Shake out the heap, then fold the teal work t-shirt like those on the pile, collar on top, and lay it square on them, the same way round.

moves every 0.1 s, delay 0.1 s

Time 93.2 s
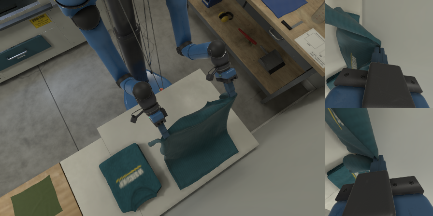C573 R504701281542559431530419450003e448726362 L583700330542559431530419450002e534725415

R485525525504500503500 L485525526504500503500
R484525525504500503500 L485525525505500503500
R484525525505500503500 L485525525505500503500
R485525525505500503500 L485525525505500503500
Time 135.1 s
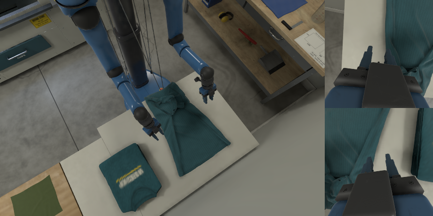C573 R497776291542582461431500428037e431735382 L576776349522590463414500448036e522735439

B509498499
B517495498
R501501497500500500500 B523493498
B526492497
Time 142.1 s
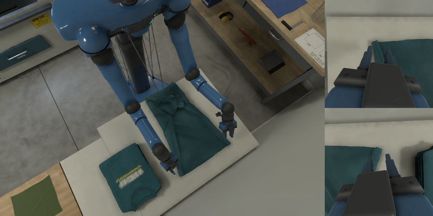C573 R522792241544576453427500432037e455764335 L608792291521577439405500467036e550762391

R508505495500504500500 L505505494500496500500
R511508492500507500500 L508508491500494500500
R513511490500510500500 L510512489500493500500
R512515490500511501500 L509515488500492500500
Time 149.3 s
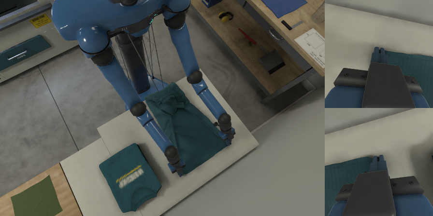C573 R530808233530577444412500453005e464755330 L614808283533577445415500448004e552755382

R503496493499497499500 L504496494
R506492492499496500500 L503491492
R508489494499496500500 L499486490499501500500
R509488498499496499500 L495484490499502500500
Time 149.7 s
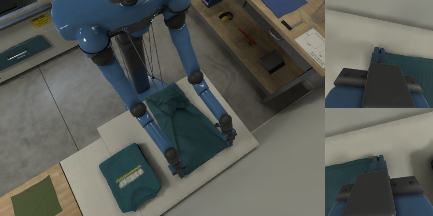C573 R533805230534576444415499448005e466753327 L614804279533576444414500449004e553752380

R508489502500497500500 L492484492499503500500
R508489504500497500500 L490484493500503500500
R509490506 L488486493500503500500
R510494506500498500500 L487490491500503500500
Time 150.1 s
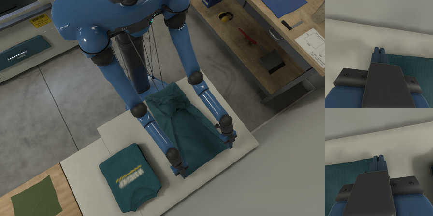C573 R536801232536575445417500445005e466752327 L611798276531576443412500452004e552752379

R511496506500497500500 L485494490500503500500
R511497507500497500500 L484496489500503500500
R511498507500497500500 L483497489500503500500
R511499507500497500500 L483498490499503500500
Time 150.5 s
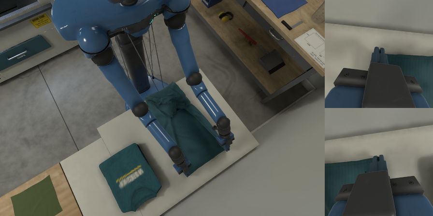C573 R542799235538575447419500441005e469751328 L603796271528576441410500456004e549751376

R511499507500498500500 L483499491499503500500
R511501508500498500500 L484502491500502500500
R511503508500498500500 L484506491
R510505507500498500500 L486510492500501500500
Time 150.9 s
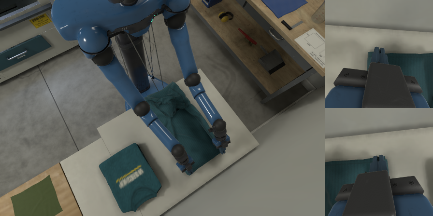C573 R546799238540576448421499439005e470750328 L597796267527576440409500459004e547751375

R509506506500498500500 L488512493
R507506505 L491511495500501500500
R505504503 L494508497
R503501502
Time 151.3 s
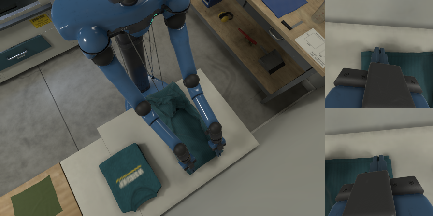C573 R550802240541576449422499437005e472749329 L592801265526576440408500460004e545750373

R500500501500499500500 L499500500
hold
hold
hold
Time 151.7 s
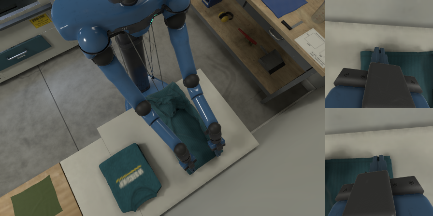C573 R550802240541576449423499436005e472749329 L592802264526576440408500460004e545750373

hold
R503499501 L500499500500501500500
R505498502500499500500 L499498499
R507498502 L498498497500502500500
R508498503500498500500 L497499496
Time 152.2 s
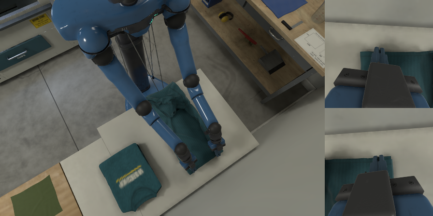C573 R551802241542576450423499436005e473748329 L591802264525576440408500461004e545749373

R509499504 L497500497500502500500
R509500504500498499500 L497501497500502500500
R509502505500498499500 L497503498500502500500
R507505505 L496505498
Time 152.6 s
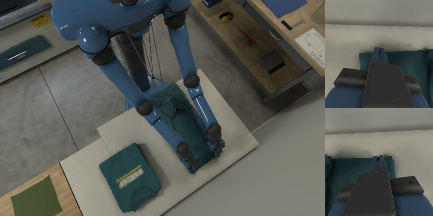C573 R555802242544575451425500434005e475746329 L590802262524576439407500464004e545748372

R505505504500499500500 L497504499499501500500
R503504503 L498503499
R502501501 L499502500500501500500
hold
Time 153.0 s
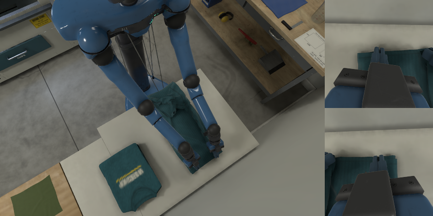C573 R558804244544575451426500433005e477745329 L589804262523575438406500465004e545748371

R500499500
hold
hold
R500500500500500500536 L500499500500500500537
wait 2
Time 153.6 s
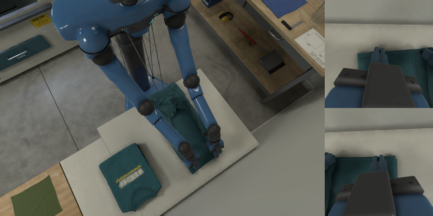C573 R558804244544575451426500433013e477745328 L589804262523575438406500465008e545747371

hold
hold
hold
hold
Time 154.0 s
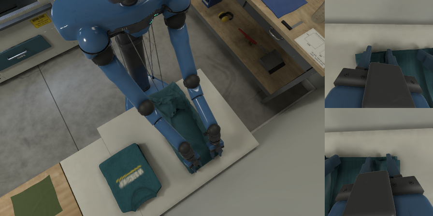C573 R558804244544575451426500433041e477745328 L589804262523575438406500465041e545747371

hold
R501494501 L498495499
R503487502 L497488498
R501481502 L498481500500499500500
R497476501500501500500 L500476503
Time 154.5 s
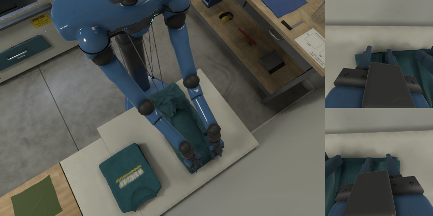C573 R558799244544575451426500433041e476746329 L588799261523575438406500465041e545748371

R491476499500502500500 L504476508500498500500
R485480498500502500500 L509480513500497500500
R479488497500502501500 L513488517501497500500
R475495497501503501500 L515495521501497500500
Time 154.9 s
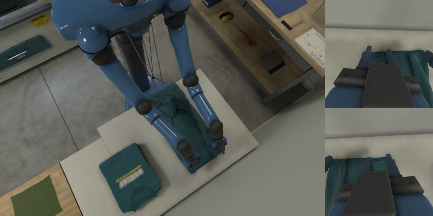C573 R552791243542576450424500435041e472751331 L592791267525576440408500461041e545752375

R474500496501504500500 L516499522501497500500
R474502495501503500500 L515502521501497501500
R479502496500502501500 L513503517
R485502497500502501500 L509503512500499500500
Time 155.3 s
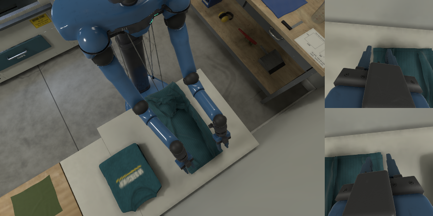C573 R541791242540576449421500439041e467756332 L598791276527577442409500458041e546756381

R493502499 L505501506
R498500500
hold
hold
R504503499500500500505 L500502497500499500506
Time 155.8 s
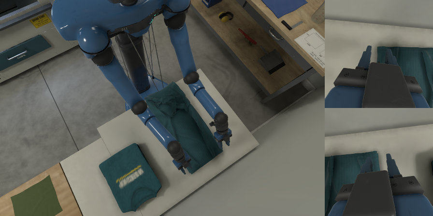C573 R539791241539577449420500439041e466756332 L600791277527577442410500457041e547757382

R508506498500501500500 L500506493500498500500
R512510496500503500500 L500511489500497500500
R514513495500504500500 L501514487500497500500
R513516495500504500500 L501516488500496500500
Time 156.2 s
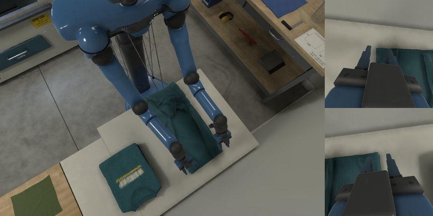C573 R543795240537577448419500442043e470752330 L600795273529577443411500454047e547754378

R510518496500504500500 L501518490500496500500
R508519497500503500500 L500519492500497500500
R505519497499503500500 L500519495500497500500
R502516498 L500517498
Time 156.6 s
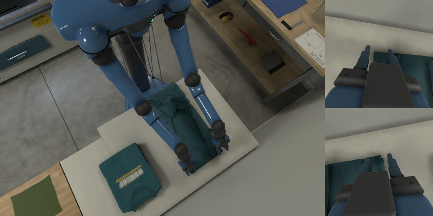C573 R548804238534577446416500446046e475746328 L600804269532577444414500450047e548749373

R501512500500501499500 L501511499500499500500
R500506500 L500505500
hold
hold
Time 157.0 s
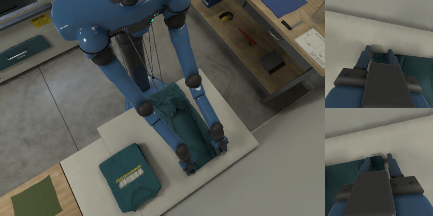C573 R548808238534576445415500448046e475744327 L600808269533577445414499448046e548747372

L500501500
R500501500500500501460 L500501500500499500460
R500501500500500501460 L500500500500499500460
R500501501500500500460 L500500500500500500460
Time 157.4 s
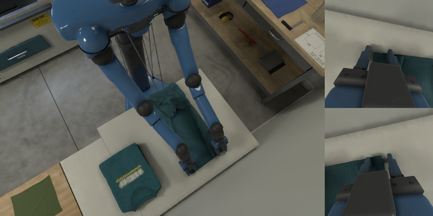C573 R548808238534576445415500448046e476744327 L600808269533577445415499448046e548747372

hold
R499501500500500501465 L500501500500500500463
hold
hold
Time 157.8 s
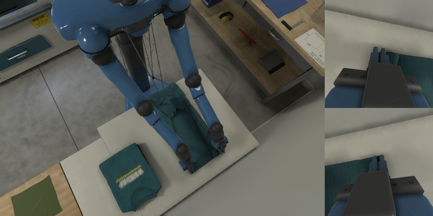C573 R548808238533576445415499448004e476744327 L600808269533577445415499448005e548747372

hold
hold
hold
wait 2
R500494501 L500494501500500499500
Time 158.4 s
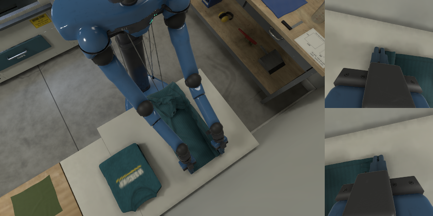C573 R548808238533576445415499448004e476744327 L600808269533577445415499448004e548747372

R499486502500500499500 L498486503
R498477505498500498500 L496477505498501499500
R495471508497499498500 L495470508497502499500
R494469511497498499500 L493469512497502498500
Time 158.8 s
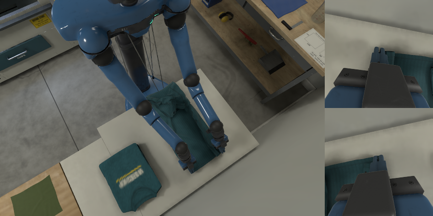C573 R547799240535574443415500447004e472752331 L599799271533575443414499449004e545754377

R493470512497498499500 L493470513497502498500
R493471513497497498500 L492472513498502498500
R492472514498497498500 L493472513497503498500
R491472514498498498500 L492472514497503499500
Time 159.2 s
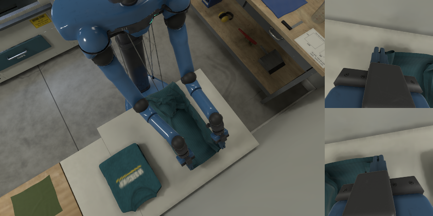C573 R544787245539572442417500444004e468758336 L596787276534572439413500451004e543759382

R492472515497498498500 L492471515497502499500
R492472515497498498500 L491471515497502498500
R492472515497498498500 L491472515497502498500
R492473516497498498500 L491473515497502498500
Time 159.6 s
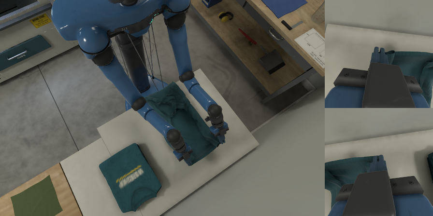C573 R540775252543568440419500442004e464763340 L592775283533568435411500455004e541764388

R491473517497498498500 L491474516496502498500
R490474518497497498500 L490475517496502498500
R490475519497497498500 L489475518497503499500
R489477520497498498500 L488476520497503499500
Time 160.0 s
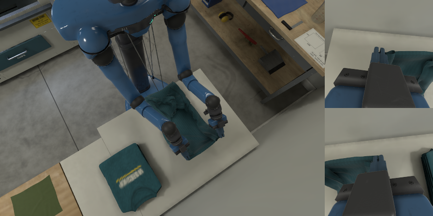C573 R535762261548563439421500438004e460767345 L587762291532563429409500458004e538768394

R489478521497498497500 L488478521497503498500
R488480522497497497500 L487481522497503498500
R487482523497497498500 L487481522497503499500
R486483523498497498500 L486483523497503499500
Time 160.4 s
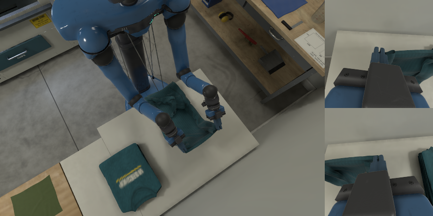C573 R530753270552558438424500436004e456771350 L581753301531558425408500462004e536771399

R486484524498497498500 L486484524497503499500
R485485525498497498500 L485485524497502499500
R486487524498497498500 L486486524497502499500
R489490520498498499500 L488489520498502499500
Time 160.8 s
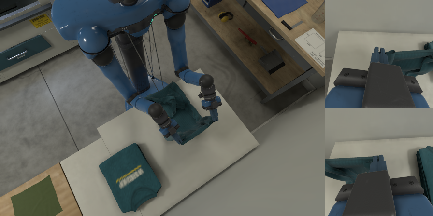C573 R524747280556555438426500433004e453773354 L575747311529555422406500465004e534774404

R492493514499499499500 L492493514499502499500
R496497507 L496497507499501500500
hold
hold
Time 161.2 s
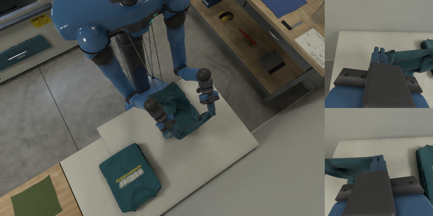C573 R521744285558553438427500432004e450775357 L572744316528553420406500466004e533776407

hold
R499499500499499500500
hold
R500500500500500500500
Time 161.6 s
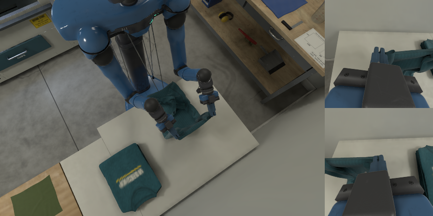C573 R521744285558553438427500431004e450775357 L572744316528553420406500466004e533776407

hold
L500500500
R500499501
hold
hold
